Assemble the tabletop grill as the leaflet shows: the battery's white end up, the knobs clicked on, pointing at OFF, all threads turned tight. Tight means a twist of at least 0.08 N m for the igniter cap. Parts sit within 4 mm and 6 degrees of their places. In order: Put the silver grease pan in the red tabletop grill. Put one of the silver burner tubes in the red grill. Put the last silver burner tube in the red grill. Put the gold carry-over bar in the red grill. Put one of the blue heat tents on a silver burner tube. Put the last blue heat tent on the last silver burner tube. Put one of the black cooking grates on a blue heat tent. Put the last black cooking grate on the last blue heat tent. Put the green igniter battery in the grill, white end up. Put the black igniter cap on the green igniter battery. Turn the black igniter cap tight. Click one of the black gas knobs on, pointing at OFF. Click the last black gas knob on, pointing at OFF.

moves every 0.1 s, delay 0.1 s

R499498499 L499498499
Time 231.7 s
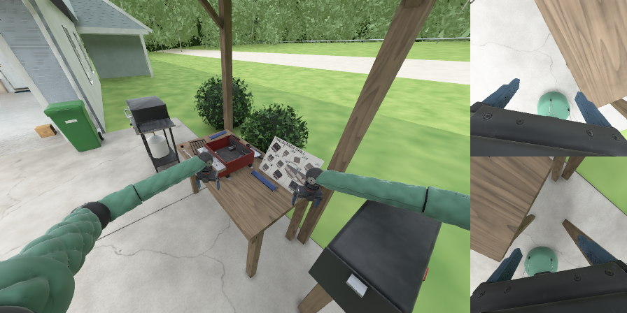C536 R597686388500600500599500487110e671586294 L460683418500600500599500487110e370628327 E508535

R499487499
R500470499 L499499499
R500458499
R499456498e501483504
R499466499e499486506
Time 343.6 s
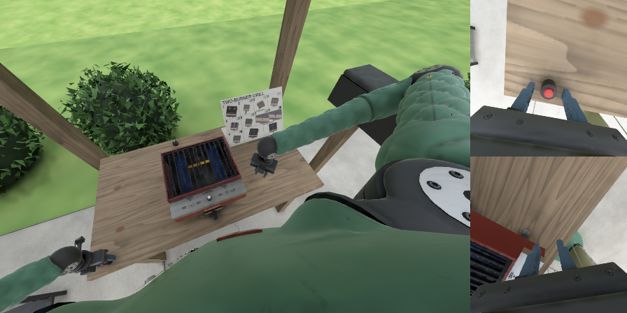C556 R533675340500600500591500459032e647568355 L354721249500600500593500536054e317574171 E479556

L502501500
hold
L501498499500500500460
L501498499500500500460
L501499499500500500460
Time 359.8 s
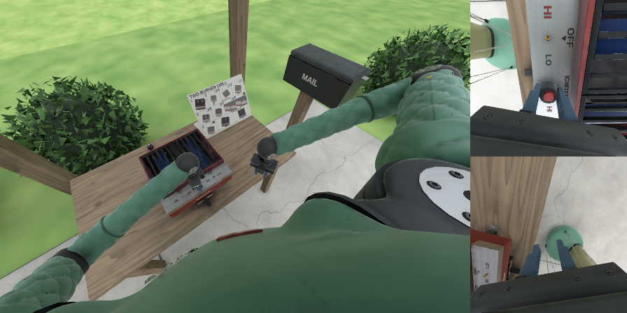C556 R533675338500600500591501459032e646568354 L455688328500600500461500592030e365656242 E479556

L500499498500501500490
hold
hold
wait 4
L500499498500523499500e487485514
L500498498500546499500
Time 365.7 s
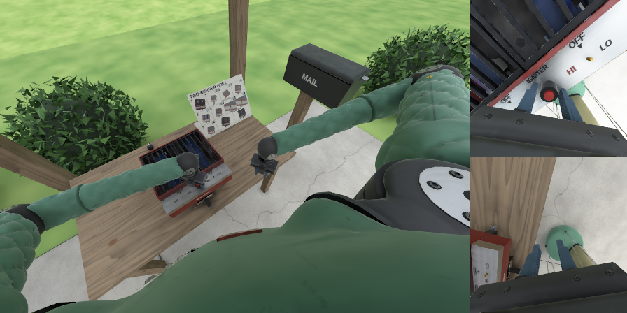C557 R533675338500600500591501459032e646568354 L455687328500600500600500494041e346626265 E479556

L500500499500446500500e513526483
L499500499500446500500
L499499499500446500500
L500499498500446500500e518527483
L500499498500446501500
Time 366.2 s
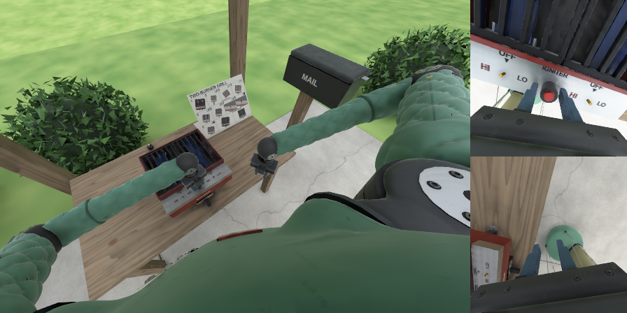C556 R533675338500600500591501459032e646568354 L455688328501600499558500582041e354641253 E479556

L500499499501445501500
L500499499501446500500e524528481
L500499498500449500500
L499499498500468500500
L500500499501488501500
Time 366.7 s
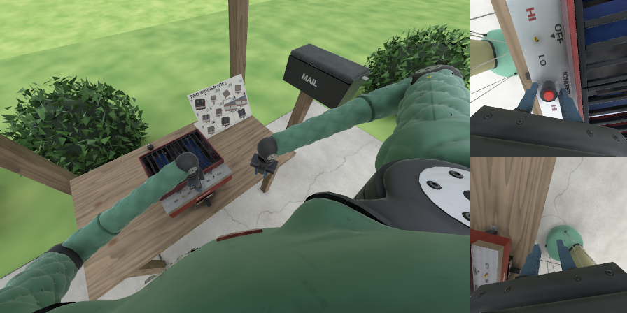C556 R533675339499600500591501459032e646568354 L455688328501600499466501594041e365655243 E479556

hold
L499499499500500500460
L499499499500500500460
L499499498500500500460
L500499498500501500464
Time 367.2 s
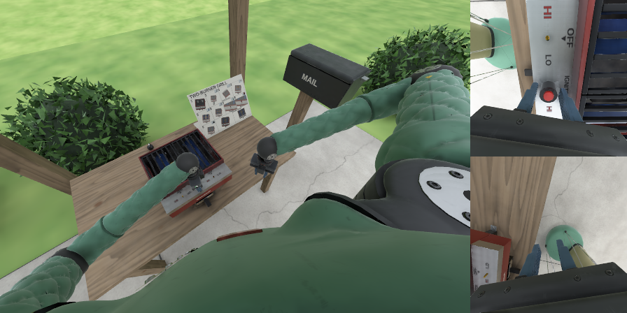C556 R533676339500600500591501459032e646568354 L455688329500600500462500592031e365656243 E479556

hold
hold
hold
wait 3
L500498498500522500500e488487514
L500498498500543500500
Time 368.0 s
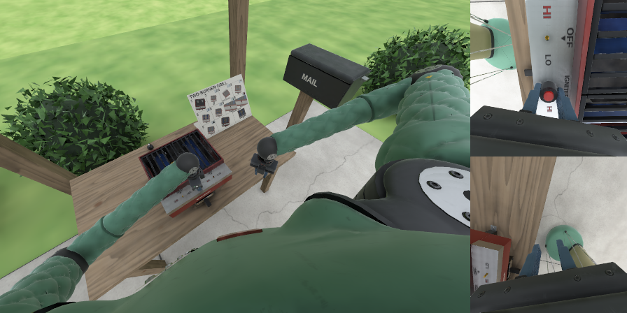C556 R533675339500600500591501459032e646568354 L455688329500600500475500597030e363653245 E479556

L500498498500551500500e478471525
L500498498500554500500
L500498498500553500500
L500498498500553500500e483472525
L500498498500552500500
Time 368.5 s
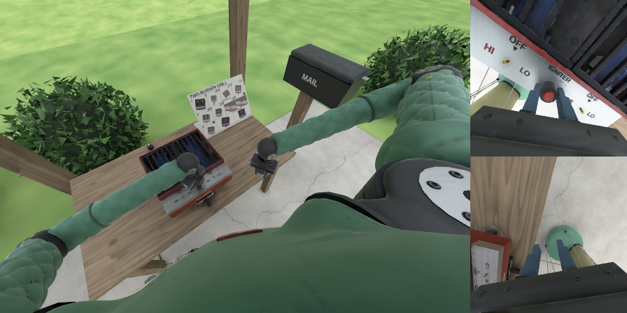C557 R533675338500600500591501459032e646568354 L455688328500600500566500575030e352638256 E479556

L500498498500552500500
L500498498500553500500e489471523
L499498498500552500500
L499498498500551500500
L499498498500552500500e492473522
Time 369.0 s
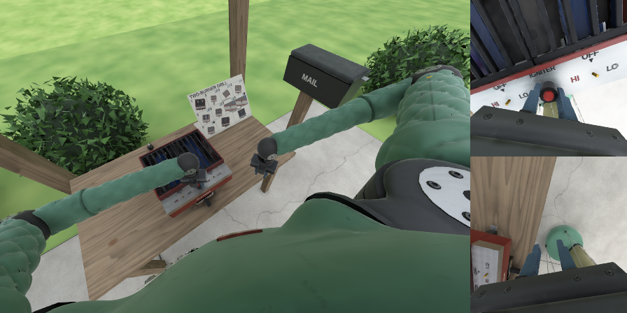C557 R533676338500600500591501459032e646568354 L455688328500600500599500487030e346624266 E479556

L499498498500553500500
L499498498500553500500
L499498498500553500500
L499498498500551500500e496473520
L499498498500552500500
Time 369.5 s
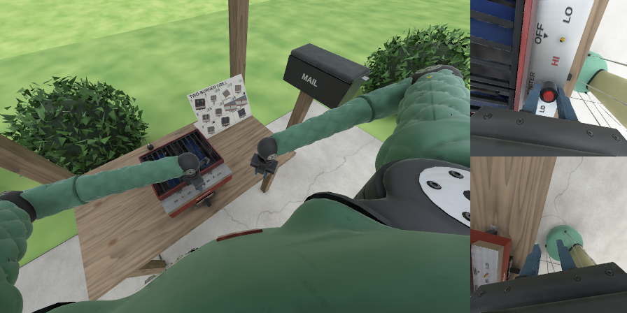C557 R533675338500600500591501459032e646568354 L455688328500600500543500410030e342610276 E479556

L499497498500552500500
L499497498500552500500e500473520
L499497498500552500500
L499497498500552500500
L499497498501553501500e504472522
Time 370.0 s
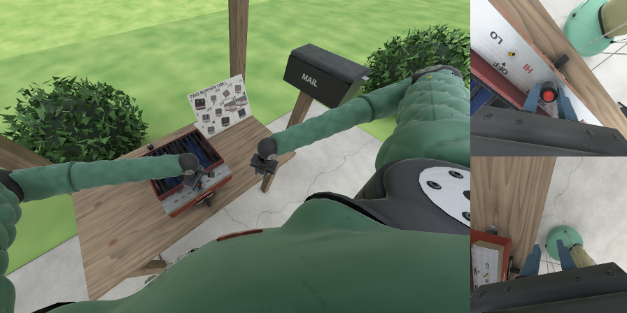C557 R533675338500600500591501459032e646568353 L455688328501600500449500414030e342596286 E479556

L499497498501552500500
L499497499500553500500
L499497499500553500500
L499497499501554500500e508470521
L499497498500553500500
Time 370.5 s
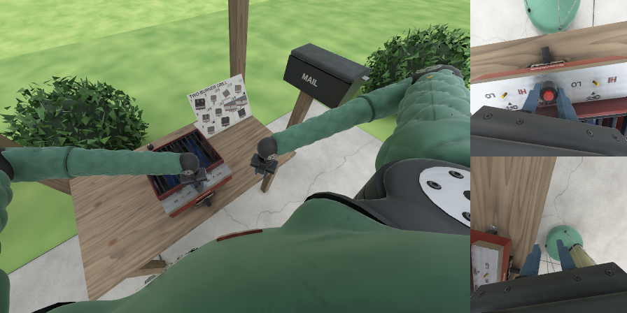C557 R533675338500600500591501459032e646568354 L455688328500600500400500493032e344582296 E479556

L499497499500550500500
L499498499500532500500
L499498499500513500500
hold
hold
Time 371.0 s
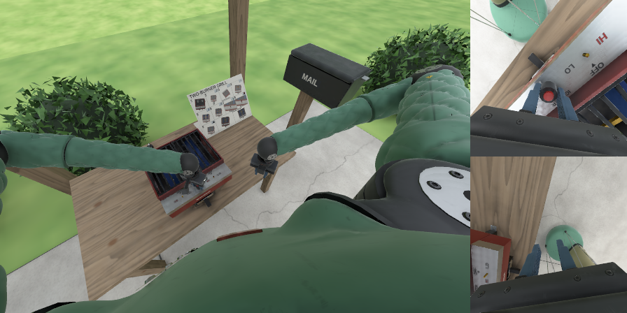C557 R533675338500600500591501459032e646568354 L455688328500600500408500539031e346574301 E479556

L500498499500501500519
hold
hold
hold
hold
hold
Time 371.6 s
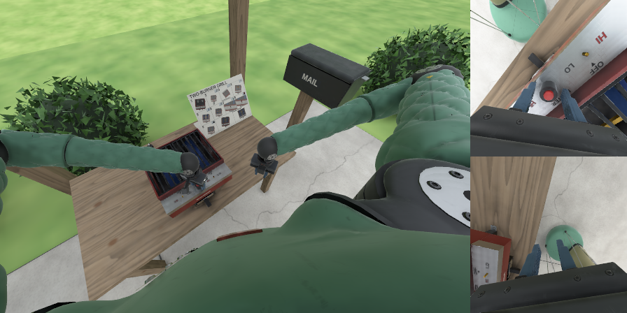C557 R533675338500600500591501459032e646568353 L455688328500600500408500540050e347574301 E479556

L499497498
L499485499
L497473500501499500486
L489465506501497500500
L478464514500494500500
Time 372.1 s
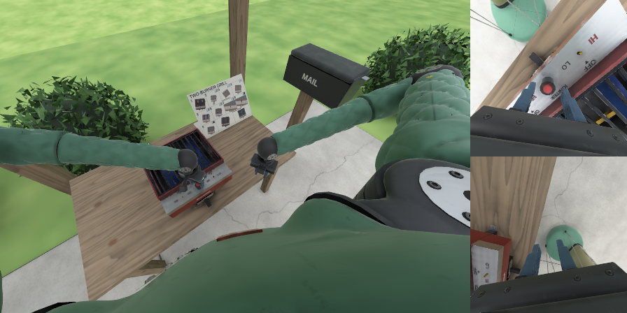C557 R533675338499600500591501459032e646568353 L453678329500600501408500538040e344567299 E479556

L467477521499490500500
L459491526500487500500
L456498529500487500500e484493481
L456500529500487500500e488493485
L457501529500486500500
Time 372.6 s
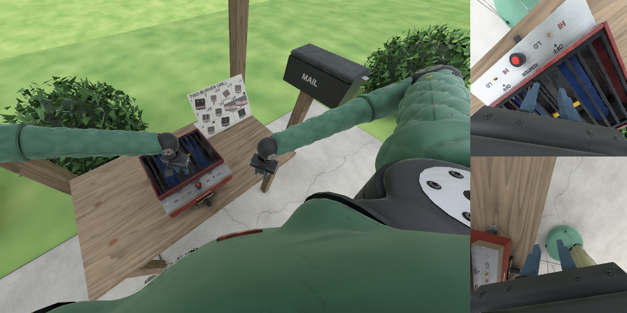C557 R533675338500600500591501459032e646568354 L432673344500600500401500517036e334560288 E479556

L457501528500486500500
L457500528501487500500
L457501528501487500500
L456501529500487501500e497502495
L456501529500487501500e500500500
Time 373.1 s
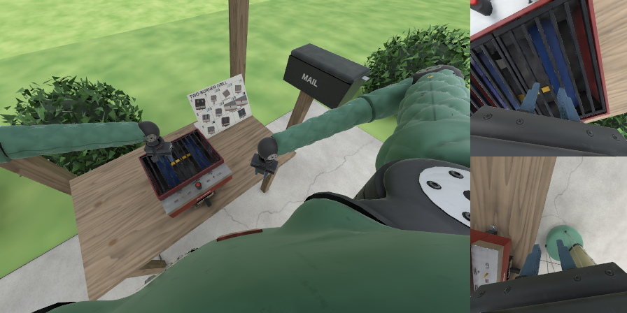C557 R533676338500600500591501459032e647568353 L409674360500600500400500491036e329560281 E479556

L457501529501487500500e500501500
L457501528501487500500
L456499529500486500500
L456501529500486500500
L456504529501487500500e506509508
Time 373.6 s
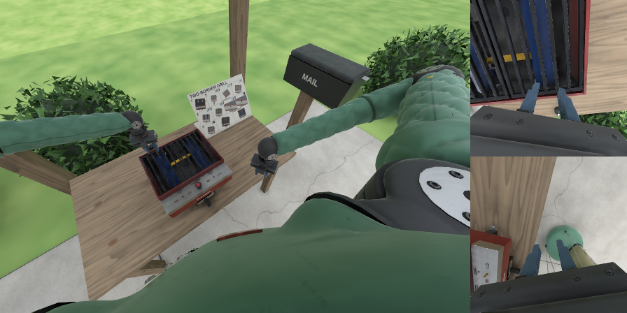C557 R533675338500600500591501459032e647568353 L385675377501600499406501466036e328561279 E479556

L458508527501487501500e509509513
L460515527501487501500
L463523525500488500500
L467530522500490500500
L470536519501491501500e520529522
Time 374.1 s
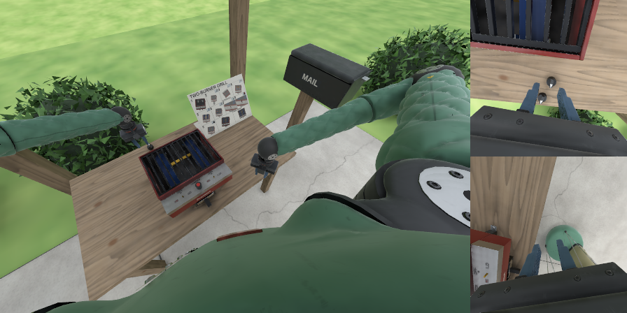C557 R533675338500600500591501459032e647568353 L364685391501600499416500446036e333569284 E479556

L478543514501494501500e522532521
L486545509501496501500e523536519
L494543503e522534516
L498532499e518527513
L501517498501500500500e513518510
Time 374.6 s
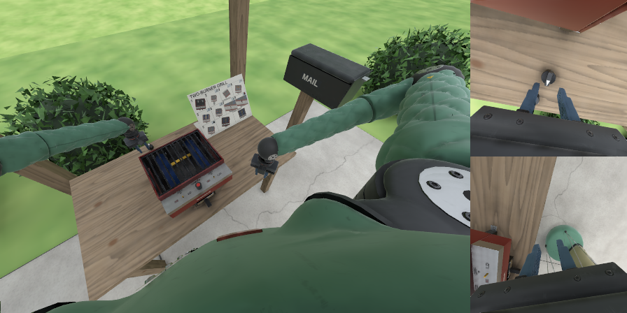C557 R534675338500600500591501459032e647568353 L357707396500600500420500440036e341582290 E479556

hold
hold
hold
L500511498500505500500
L500522498500508501500
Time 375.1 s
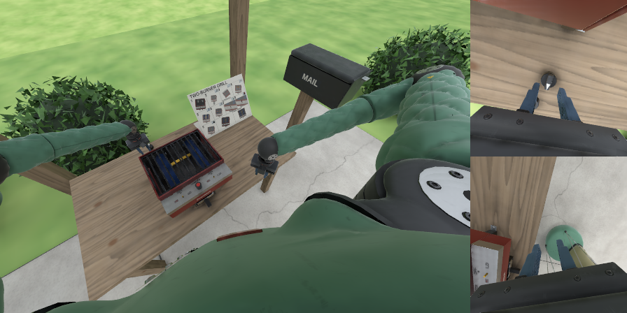C557 R533675338500600500591501459032e647568353 L357711396500600500418500443036e342585291 E479556

L501524499500506501500
L500519499
L499510498
hold
hold
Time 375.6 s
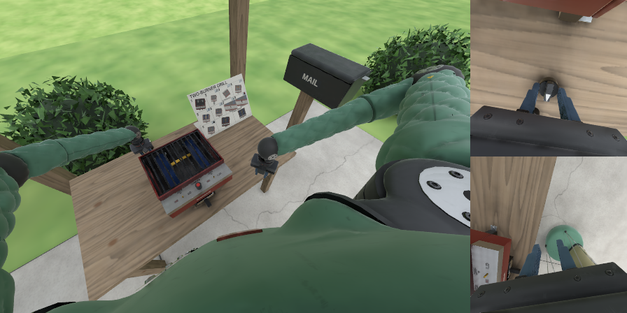C557 R533675338500600500591501459032e647568353 L358719395499600500415499447036e345591291 E479556

L500498499501500500464
hold
L500499499500500500500
hold
hold
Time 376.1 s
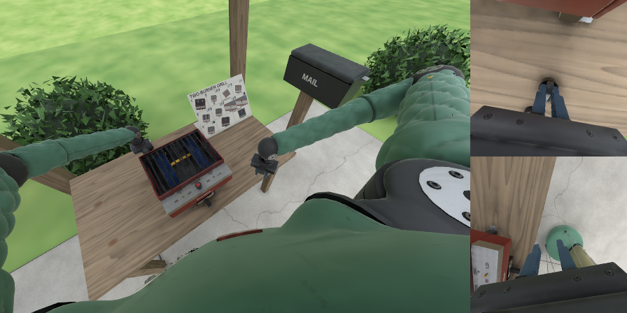C557 R533675338500600500591501459032e647568353 L358719396499600500415500447011e345591292 E479556

hold
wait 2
L500485498e503496506
L500470498e496486501
L499456499e492479500
R500499498 L500451497e491477499
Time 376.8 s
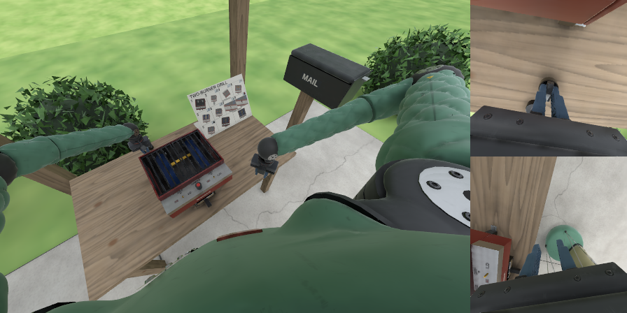C557 R533675338500600500591501459032e647568353 L358709395499600500415500447011e341583290 E479556

L502445496e489473495
L506447491e489475494
L513450485e488475490
L519455479e489477490
L523460473499499499500e489480488
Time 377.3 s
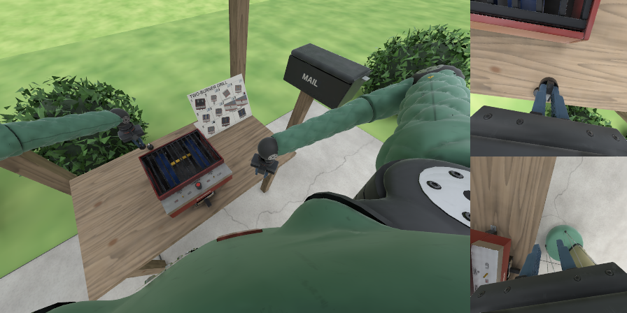C557 R534675338500600500591501459032e647568353 L363682390499600501415500447011e331566282 E479556

L527465470e490483487
L531475466500499500500e492487489
L534484464500499500500e494491491
L536493462499499499500e496498493
L536496461499499499500e497502494
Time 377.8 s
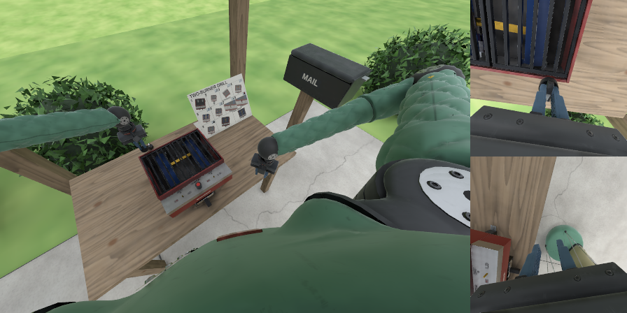C557 R533675338500600500591501459032e647568353 L380670373499600501416500445011e325557273 E479556

L537499460e498502496
L536500460500499500500e499502498
L536499461500498500500
L538500460
L536500461
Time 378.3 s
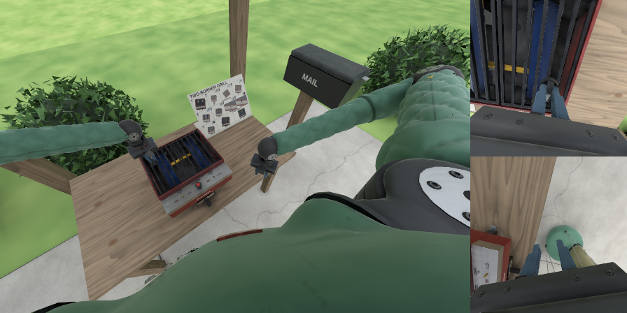C557 R533675338500600500591501459032e647568353 L400671352499600501418500443011e323558269 E479556

L537499460500499500500e503505505
L536499461
L536499461499499499500
L536500461499499499500
L536500461500499500500
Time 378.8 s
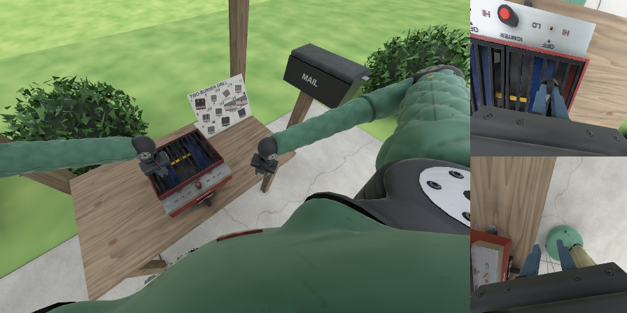C557 R533675338500600500591501459032e647568353 L420671331500600501419500442011e324562271 E479556

L536500461e508511513
L535502462500499500500e510513515
L526509471e510516513
L516515481e508515510
L507511491e504510505
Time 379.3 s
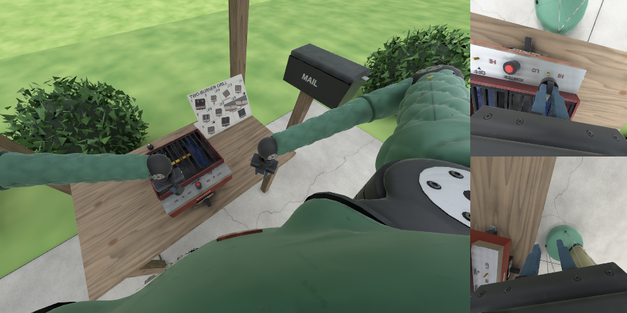C556 R533676338499600500591501459032e646568354 L436675315499600501419500441011e327570276 E479556

L502503496
hold
hold
L500506500
L501513501500499500500
